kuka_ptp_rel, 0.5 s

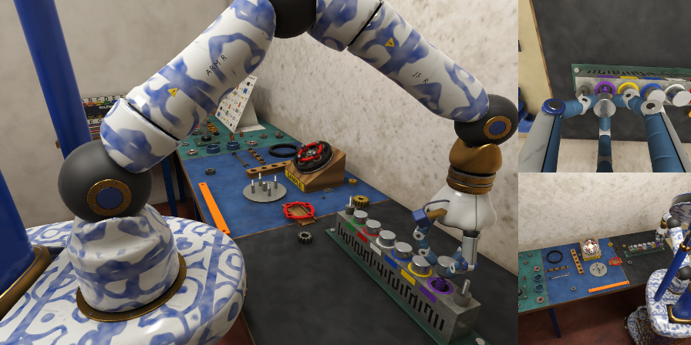R joints -25 46 -29 88 25 54 -94, 582 47 134, 0 -1 -100, 14 99 -1, 25, tips 0 -20 144, 17 11 145, -19 11 145. Torso joints 578. Base. Camera 262 -371 509, 0 91 -41, 100 -2 -4

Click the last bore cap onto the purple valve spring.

PTP_REL {A1 0.25, A2 0.41, A3 0.37, A4 0.61, A5 0.24, A6 -1.02, A7 -0.35}
GRIP(23.1)
SET_index({index_x -0.5, index_y -0.5, index_z -1.2})
SET_middle({middle_x 0.1, middle_y -0.3, middle_z -1.1})
